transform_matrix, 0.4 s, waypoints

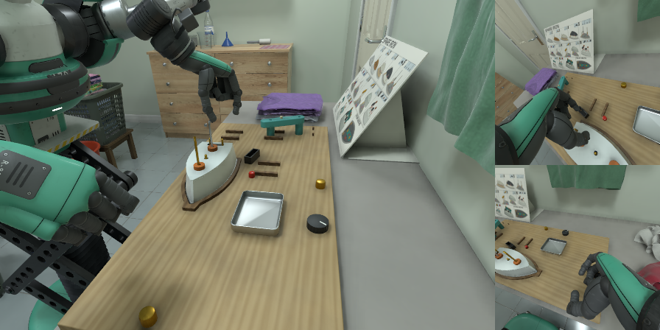R 418 -289 155, -17 57 -80, 98 1 -19, 19, tips 17 23 106, 17 71 107, 7 44 74, -10 40 66, -21 39 60. L 486 35 171, 16 -11 -98, -61 -79 -1, 29, tips 16 -15 125, 16 -76 126, 6 -44 73, -10 -40 65, -21 -39 59. Base. Camera 669 -533 364, -21 85 -48, 98 21 -4
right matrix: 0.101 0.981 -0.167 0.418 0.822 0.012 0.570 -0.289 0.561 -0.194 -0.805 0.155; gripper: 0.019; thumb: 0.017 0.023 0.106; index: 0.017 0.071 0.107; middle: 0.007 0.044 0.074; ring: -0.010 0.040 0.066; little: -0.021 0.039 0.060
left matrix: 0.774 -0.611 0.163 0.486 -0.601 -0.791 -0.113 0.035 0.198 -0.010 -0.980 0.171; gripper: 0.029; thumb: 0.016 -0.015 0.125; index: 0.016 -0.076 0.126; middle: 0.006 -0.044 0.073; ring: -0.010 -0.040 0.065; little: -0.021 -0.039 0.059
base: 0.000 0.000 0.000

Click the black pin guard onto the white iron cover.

right matrix: 0.101 0.981 -0.166 0.419 0.822 0.012 0.570 -0.289 0.561 -0.194 -0.805 0.156
left matrix: 0.913 -0.400 0.079 0.518 -0.400 -0.916 -0.018 0.099 0.079 -0.015 -0.997 0.128; gripper: 0.041; thumb: 0.015 -0.008 0.124; index: 0.015 -0.086 0.125; middle: 0.006 -0.044 0.075; little: -0.021 -0.039 0.060
